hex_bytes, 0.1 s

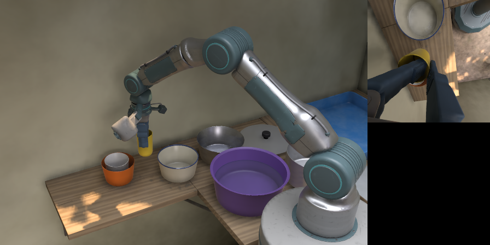R -142 919 1356, 1 100 5, -5 5 -100, 6. Base. Camera 1906, 0 52 85, 100 0 0

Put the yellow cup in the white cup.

7657DD8198077FA719FFF800800800
